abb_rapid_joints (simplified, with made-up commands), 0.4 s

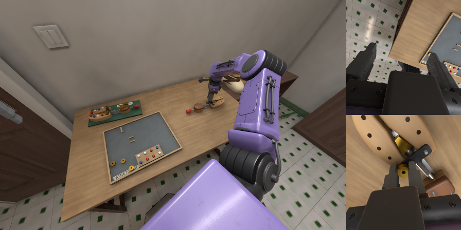R joints 142 50 -19 68 -8 -68 119, 439 -655 56, 0 0 -100, -71 70 0, 21. L joints 142 9 17 57 16 -106 43, 600 240 316, 0 0 -100, 0 -100 0, 94. Torso joints 644. Base. Head -39 49. Camera 111 -49 598, 51 -42 -75, -63 -78 0
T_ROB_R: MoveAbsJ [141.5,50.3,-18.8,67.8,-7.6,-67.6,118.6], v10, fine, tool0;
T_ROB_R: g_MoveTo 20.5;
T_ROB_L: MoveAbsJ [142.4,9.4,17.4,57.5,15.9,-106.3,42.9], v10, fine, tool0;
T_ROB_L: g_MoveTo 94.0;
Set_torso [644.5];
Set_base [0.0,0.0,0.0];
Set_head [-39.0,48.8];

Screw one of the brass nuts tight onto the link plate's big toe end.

T_ROB_R: MoveAbsJ [141.0,49.4,-19.6,67.8,-6.2,-67.2,122.4], v10, fine, tool0;
T_ROB_R: g_MoveTo 0.0;
T_ROB_L: MoveAbsJ [142.3,9.4,17.4,57.4,15.9,-106.4,43.0], v10, fine, tool0;
